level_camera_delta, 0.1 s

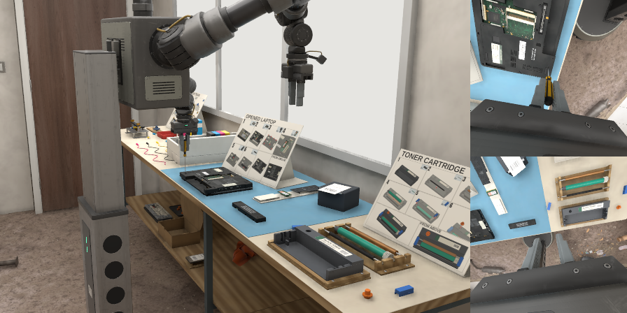R 195 216 1611, 0 100 0, 48 0 -88, 30. L -224 504 2199, 0 100 0, -90 0 -44, 14. Base. Camera 1457, 0 24 97, 100 0 0

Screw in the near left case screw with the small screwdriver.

R500500501 L499498500500497500486 B500500500
